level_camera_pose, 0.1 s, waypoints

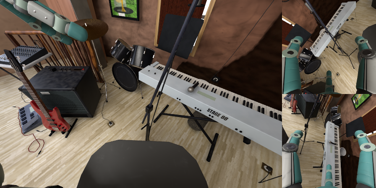R 434 -8 164, -41 56 72, 83 -8 55, 142, tips 0 -82 147, 71 41 147, -71 41 147. L -120 31 230, 72 58 39, 40 12 -91, 142, tips 0 82 147, 71 -41 147, -71 -41 147. Camera 1327, 0 72 70, 100 0 0
R608498291459556572583492555142t500500500i500500500m500500500 L470508307572558539540512409142t500500500i500500500m500500500

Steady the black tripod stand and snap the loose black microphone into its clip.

R608499291t500503500i497498500m503498500 L470508308t500497500i498502500m503502500
